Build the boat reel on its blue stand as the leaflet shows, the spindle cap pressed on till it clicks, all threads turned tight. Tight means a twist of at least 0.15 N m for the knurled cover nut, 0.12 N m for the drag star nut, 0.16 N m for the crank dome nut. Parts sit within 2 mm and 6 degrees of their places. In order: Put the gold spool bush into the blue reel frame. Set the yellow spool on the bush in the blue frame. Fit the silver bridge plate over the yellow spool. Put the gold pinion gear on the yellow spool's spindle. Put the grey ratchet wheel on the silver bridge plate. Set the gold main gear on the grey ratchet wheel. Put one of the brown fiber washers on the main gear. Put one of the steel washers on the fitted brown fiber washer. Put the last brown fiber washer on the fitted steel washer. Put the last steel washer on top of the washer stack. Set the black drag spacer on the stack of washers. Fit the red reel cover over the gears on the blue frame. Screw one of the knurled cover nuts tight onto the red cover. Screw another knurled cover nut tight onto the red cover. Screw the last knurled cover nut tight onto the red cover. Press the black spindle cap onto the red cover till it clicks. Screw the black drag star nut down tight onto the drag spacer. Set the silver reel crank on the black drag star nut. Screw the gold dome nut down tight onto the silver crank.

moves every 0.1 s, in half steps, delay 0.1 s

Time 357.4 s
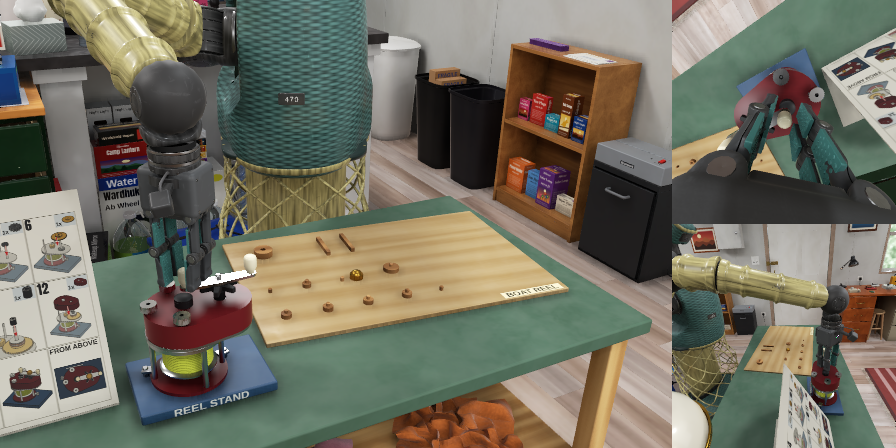C525 R451610450500600500405500532029e392526553

R530432535500462500500e491466518
R549448561500448500500e487462519
R562474575500444500500e486470518
R564498580500444500500e488480512
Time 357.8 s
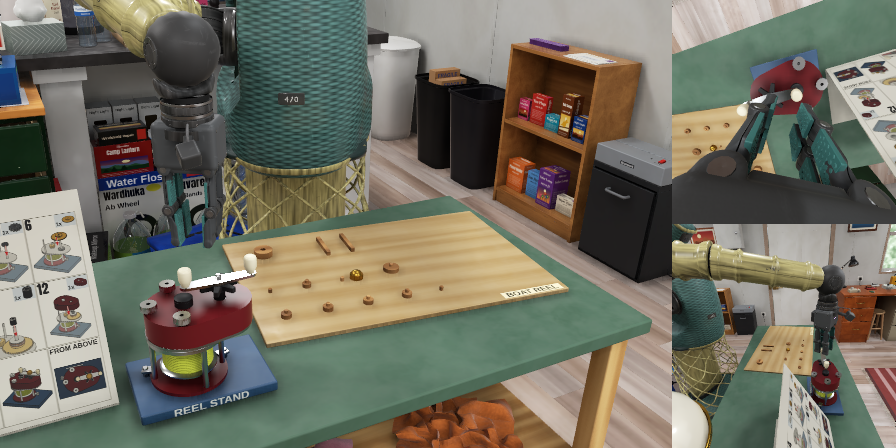C525 R458597459500600500400500501029e389519557

R564518580500444500500e490490507
R565526582502442499500e493498503
R567530581502442499500e497502499
R566532579502444499500e503506496
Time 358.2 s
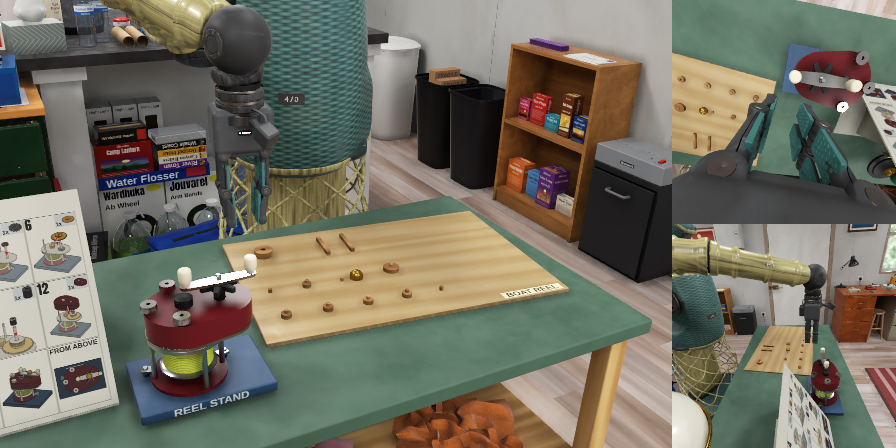C525 R471600474499600499406499465029e388518558

R563536576502444499500e506510493
R563540576502444499500e509512491
R563540576500444500500e513514490
R563542576500442500500
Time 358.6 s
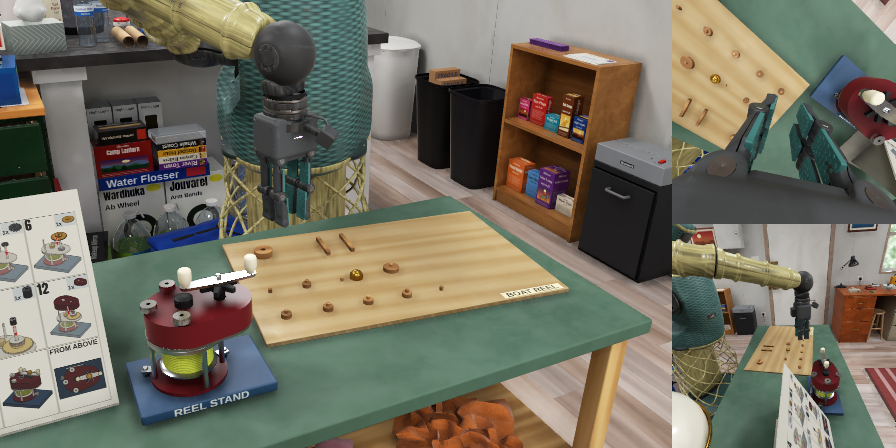C525 R486609493500600500433499426029e390520556

R560546576502442499500
R558548572502444499500e521524483
R558554570501444497500e524532480
R554560567501444497503e528532480
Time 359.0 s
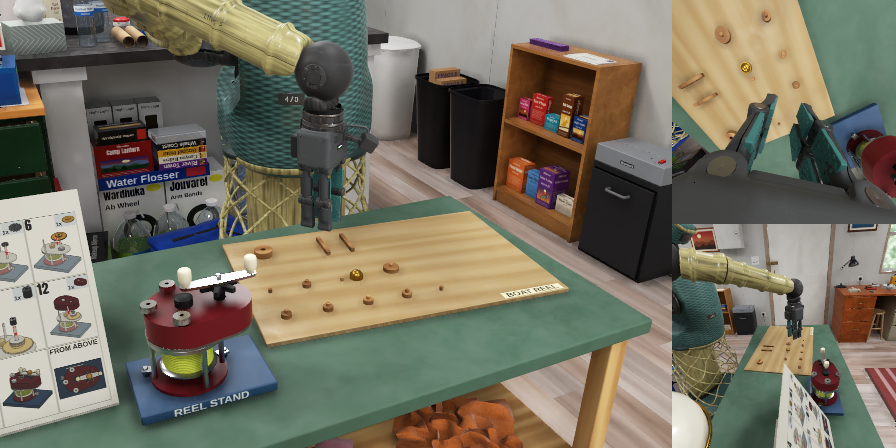C525 R498618507499600499465499406029e394523554

R551566565500444500500e532536478
R548572559500444500500e535542477
R537576545500450500500e532546478
R523574531500456500500e522546481
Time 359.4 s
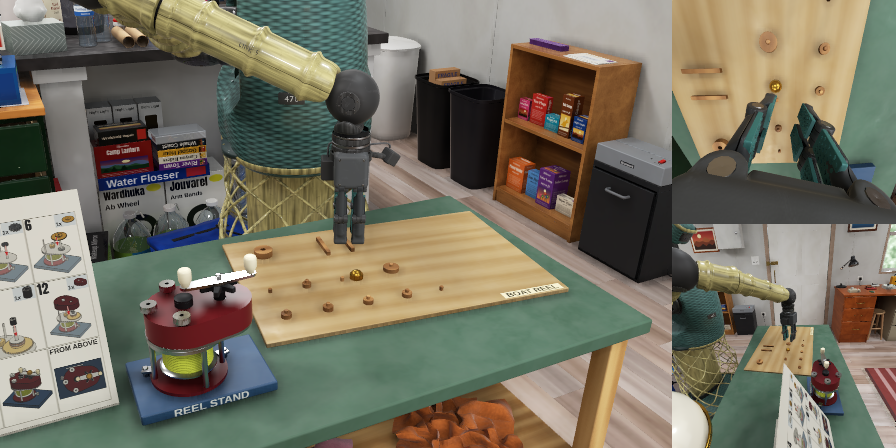C525 R509632520500600499506499400032e401530549

R511556515499468498500
R505534506501480497500
R502514504500490500500
R501504502
